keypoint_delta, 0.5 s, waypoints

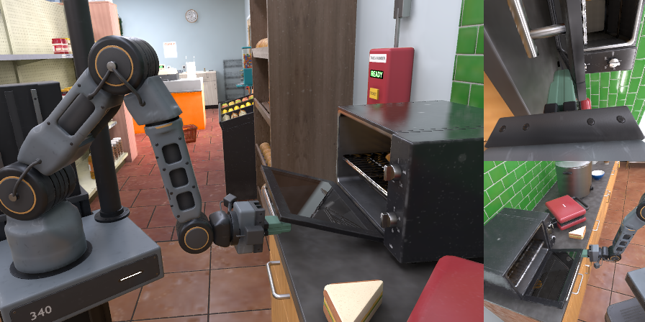R 69 356 686, 96 9 25, 9 -100 2, 0. Camera 1326, -1 29 96, 100 5 0

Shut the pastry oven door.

R560406506501501494501492494
